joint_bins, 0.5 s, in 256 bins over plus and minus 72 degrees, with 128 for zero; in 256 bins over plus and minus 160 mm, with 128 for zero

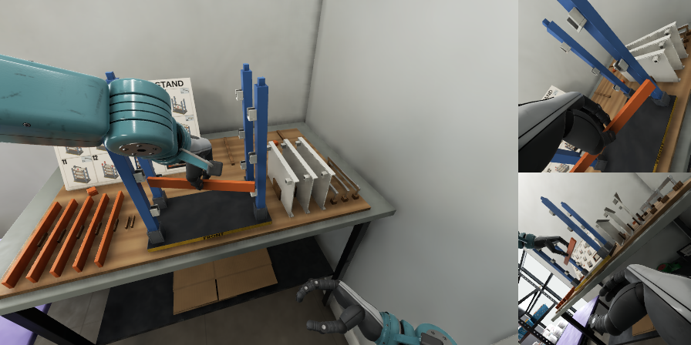R joints -26 12 13 117 114 -56 -9, 324 -161 809, 7 100 2, 100 -7 -2, 37, tips 16 21 124, 21 73 125, 4 73 125. L joints 138 14 -119 104 77 -52 72, 551 4 990, 10 9 -99, -91 41 -6, 2, tips 18 -40 122, 23 -57 123, 5 -57 122. Torso joints 214. Base. Head -16 38. Camera 192 -24 1279, 76 -22 -61, -27 -96 0

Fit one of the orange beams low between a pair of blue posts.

128 128 128 128 128 128 128 98 128 128 128 128 128 128 128 128 128 118 118 130 101 131 117 129 0 128 128 128 128 128 128 128 128 128 128 128 128 128 128 128
